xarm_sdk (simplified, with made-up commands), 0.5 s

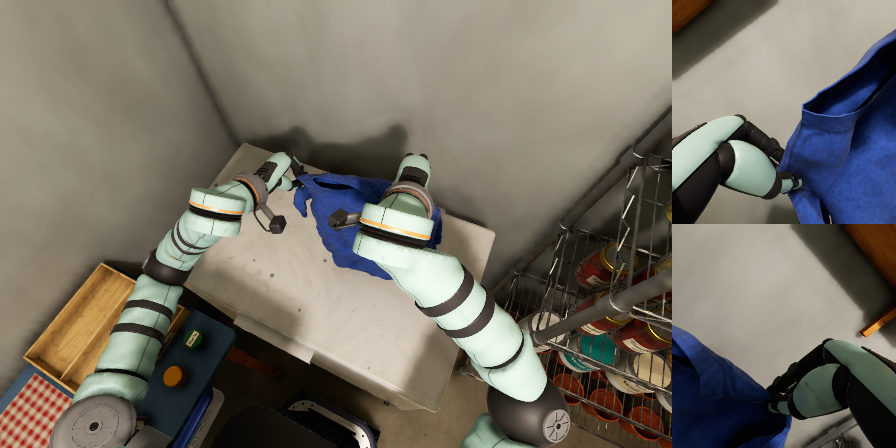R 586 -57 495, 38 3 -92, 92 3 38, 0, tips 10 33 105, 19 42 105, 1 42 106. L 572 147 427, 43 -22 -87, -90 -15 -41, 0, tips 12 -32 105, 18 -42 106, 2 -38 105. Base. Camera 262 -120 966, 40 27 -88, 42 -90 -8
right.set_servo_cartesian([586.0, -56.6, 494.8, 157.6, -0.8, 92.3])
right.set_gripper_position(0)
right.move_thumb(10.3, 33.2, 105.2)
right.move_index(18.9, 41.8, 105.5)
right.move_middle(1.1, 42.2, 106.4)
left.set_servo_cartesian([571.7, 146.9, 426.5, -154.9, -15.3, -87.7])
left.set_gripper_position(0)
left.move_thumb(12.3, -31.6, 105.1)
left.move_index(18.0, -42.5, 105.6)
left.move_middle(2.1, -38.4, 105.5)
base.move(0.0, 0.0, 0.0)

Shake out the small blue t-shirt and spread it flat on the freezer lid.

right.set_servo_cartesian([580.8, -63.5, 504.3, 155.9, -0.7, 98.5])
right.move_thumb(15.3, 56.7, 95.7)
right.move_index(16.0, 27.6, 98.9)
right.move_middle(4.0, 32.4, 101.3)
left.set_servo_cartesian([577.0, 155.5, 485.1, -154.4, -5.0, -97.6])
left.move_thumb(15.4, -53.9, 95.4)
left.move_index(16.1, -27.9, 98.7)
left.move_middle(4.6, -31.4, 101.4)
